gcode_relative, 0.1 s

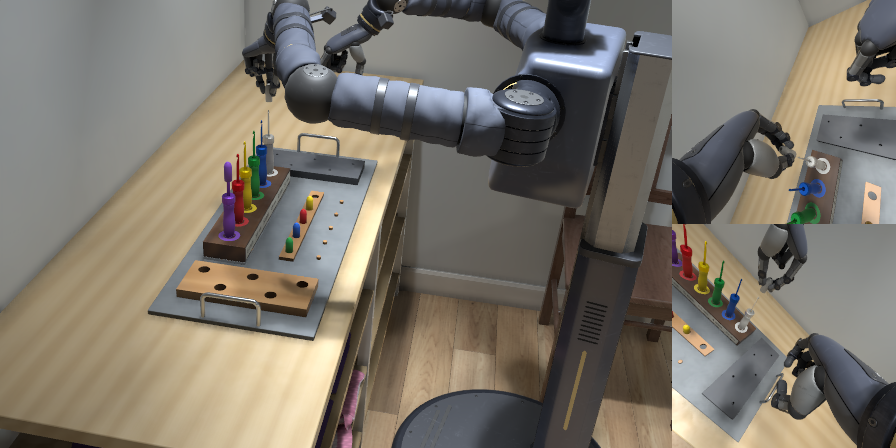R 539 -187 227, 0 0 -100, 92 40 0, 11, tips 17 28 106, 18 66 108, 6 44 74, -10 40 66, -21 39 59. L 633 -19 249, 0 0 -100, -83 56 0, 6, tips 16 -37 124, 24 -57 125, 6 -60 125, -10 -42 58, -22 -41 52. Base. Camera -101 1437 854, 32 -81 -50, -92 -39 5

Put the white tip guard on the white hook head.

T1 G91 G1 X0.0 Y0.0 Z0.0 A0.0 B0.0 C0.0 S11.6
T2 G91 G1 X0.2 Y0.0 Z-0.9 A0.0 B-0.2 C0.0 S0.0
T2 M100 (thumb) -1.6 0.7 1.3
